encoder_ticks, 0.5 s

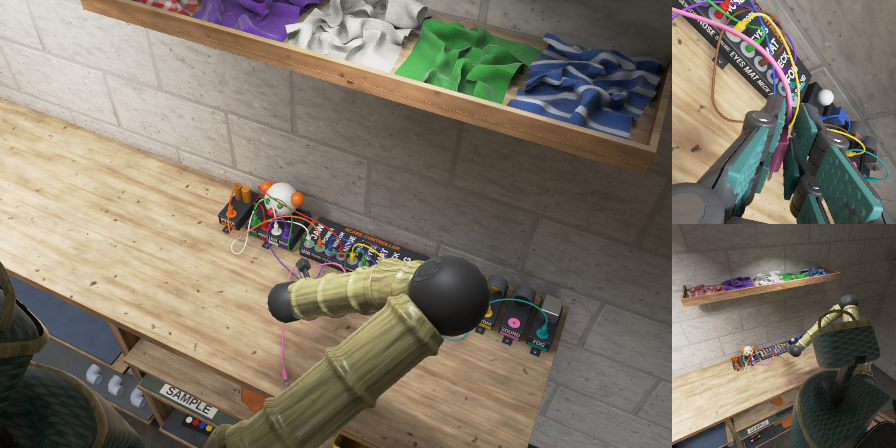R joints 127 38 29 130 34 70 89, 725 -275 1035, 75 -30 -58, 9 -83 55, 11. Torso joints 732. Camera -117 -545 2249, 63 22 -75, 33 -95 0
3492,2476,2377,3522,2430,2844,3064,11,732

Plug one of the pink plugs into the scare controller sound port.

3385,2595,2398,3415,2072,2867,3303,0,732
